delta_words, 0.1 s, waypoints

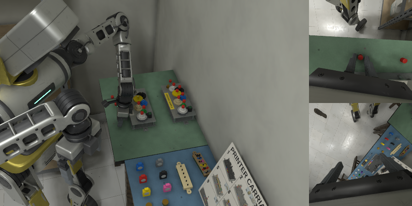R -152 692 470, 0 100 0, 47 0 88, 110. L -111 1109 986, -15 99 -1, -8 0 100, 24. Base. Camera 1129, 3 70 71, 100 -5 0

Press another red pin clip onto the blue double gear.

R left 1 L down 4 tipaway 0 B500500500
